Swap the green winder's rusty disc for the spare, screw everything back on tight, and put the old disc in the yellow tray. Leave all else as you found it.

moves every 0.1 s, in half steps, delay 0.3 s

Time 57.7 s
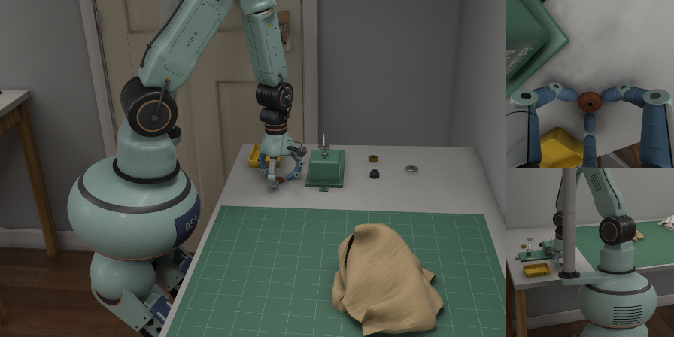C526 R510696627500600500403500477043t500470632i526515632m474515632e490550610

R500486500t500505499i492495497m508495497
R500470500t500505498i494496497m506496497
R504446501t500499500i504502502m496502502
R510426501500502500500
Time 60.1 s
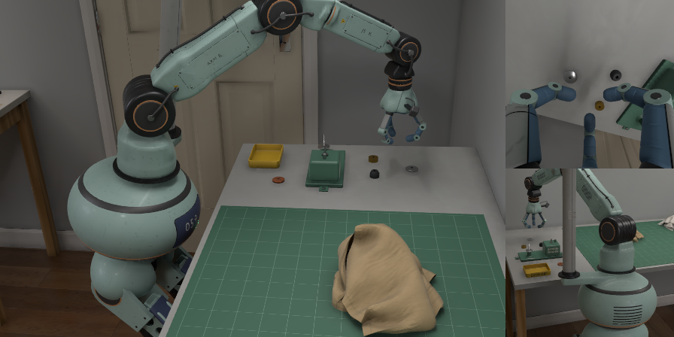C526 R593672632499600500406499533043t500470632i526515632m474515633e513576611

R513556500500502497500
R506540499
R502520501
R499506502500500500500
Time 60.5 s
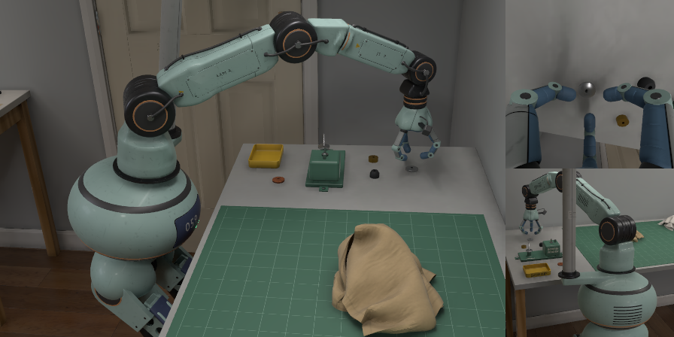C526 R602686632500600500408499539043t500470632i526515632m474515633e522593613

hold
hold
R500500500
R502504501
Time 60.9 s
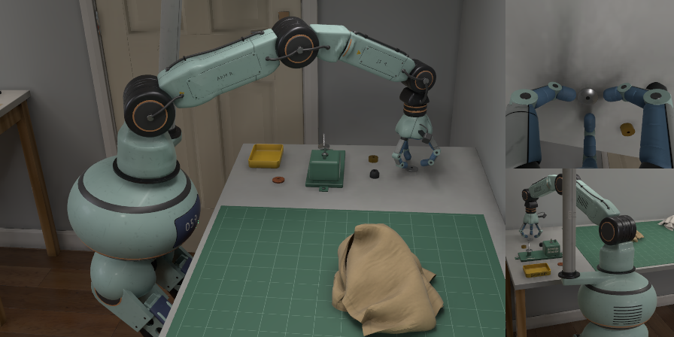C526 R602690632500600500408500539043t500470632i526515632m474515633e523597614

R502506504
R501508506
R501508506
R502508504
R502508504
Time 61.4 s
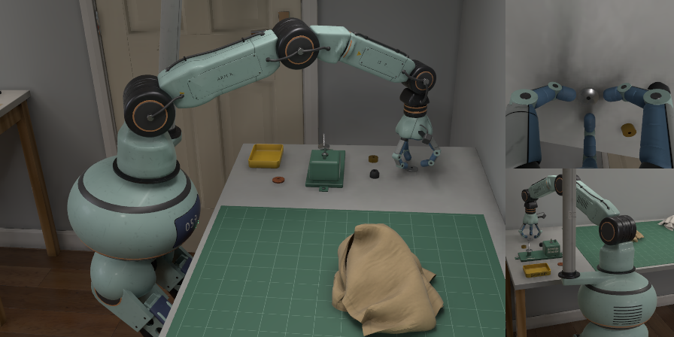C526 R602691633500600500408500539043t500470632i526515632m474515633e523597614

R500508503
R500510500
R500510500
R500508500
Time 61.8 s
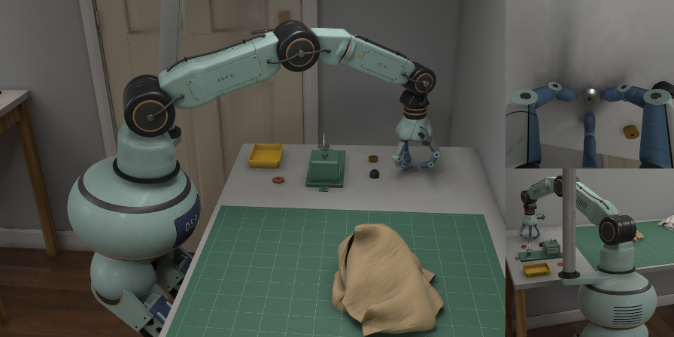C526 R602693634500600500408500539043t500470632i526515632m474515633e523599615

R500508500
R501508498
R501508498
R500508500
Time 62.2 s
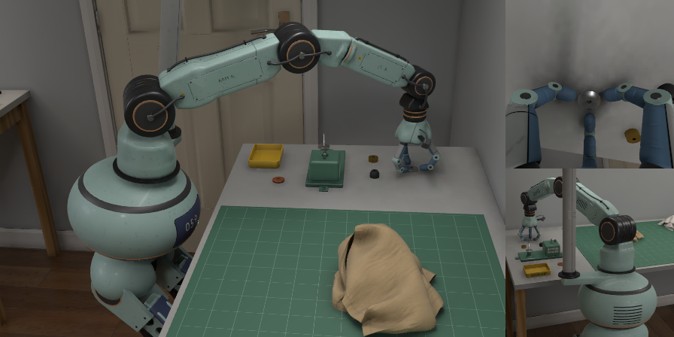C526 R602695634500600500408500539043t500470632i526515632m474515633e524600615

R500500500
hold
hold
hold
